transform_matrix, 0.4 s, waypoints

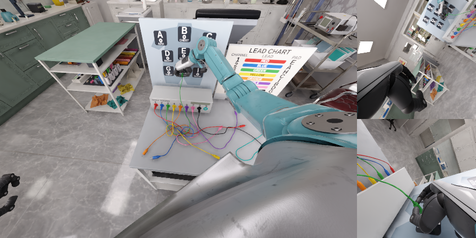R 634 -408 194, 26 -21 -94, 64 77 0, 1, tips 15 36 105, 18 59 108, 6 45 63. L 429 338 182, 55 -6 -83, -71 50 -50, 13, tips 18 -27 107, 17 -67 108, 7 -43 74. Base. Head -33 52. Camera 117 -41 598, 51 -34 -79, -55 -84 0
right matrix: -0.726 0.635 0.262 0.634 0.599 0.772 -0.212 -0.408 -0.337 0.003 -0.942 0.194; gripper: 0.001; thumb: 0.015 0.036 0.105; index: 0.018 0.059 0.108; middle: 0.006 0.045 0.063
left matrix: -0.448 -0.706 0.549 0.429 -0.863 0.501 -0.061 0.338 -0.232 -0.501 -0.834 0.182; gripper: 0.013; thumb: 0.018 -0.027 0.107; index: 0.017 -0.067 0.108; middle: 0.007 -0.043 0.074
base: 0.000 0.000 0.000
head: -0.581 0.908

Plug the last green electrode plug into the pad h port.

right matrix: -0.726 0.636 0.262 0.635 0.599 0.772 -0.211 -0.416 -0.336 0.003 -0.942 0.195; gripper: 0.000; thumb: 0.017 0.043 0.102; index: 0.020 0.051 0.103
left gripper: 0.012
head: -0.579 0.908
